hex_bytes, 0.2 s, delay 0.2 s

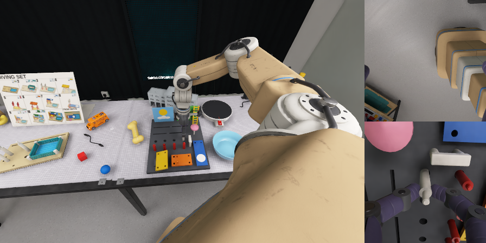R 6 554 472, 0 100 0, 8 0 -100, 7, tips 0 -12 145, 0 12 146. L -522 248 -107, 0 100 0, 64 0 77, 126, tips 0 75 146, 0 -74 147. Base. Head -50 45. Camera 1383, 0 71 71, 100 0 0

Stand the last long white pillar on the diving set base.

81D7876C37FE7FE753FFF800800800800800800800800800800800800000800800800800800800800800800800800
